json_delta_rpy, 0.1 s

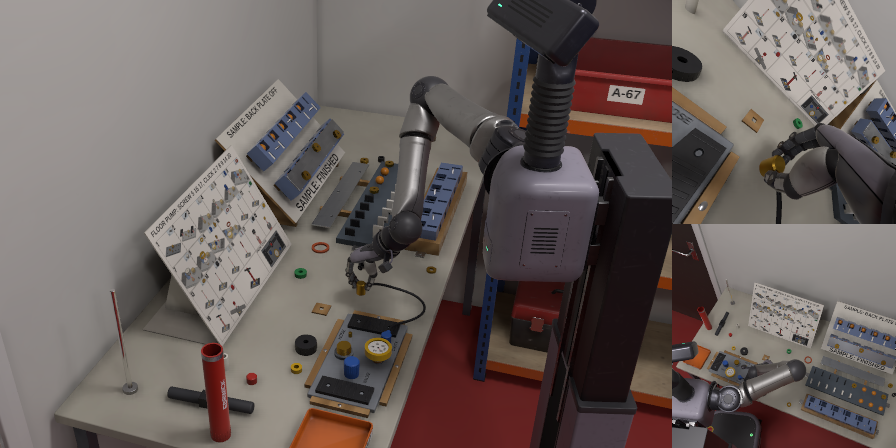R 351 -243 61, 0 0 -100, 88 -48 -1, 15, tips 13 25 104, 20 53 106, 6 52 105, -8 36 47. Base. Camera 348 1201 1126, 4 -85 -53, -100 -4 0

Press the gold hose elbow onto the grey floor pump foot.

{"arm": {"position": {"x": 8.0, "y": 4.9, "z": -0.3}, "rotation": {"roll": -0.2, "pitch": 0.0, "yaw": 3.7}, "grip": 0.01}}
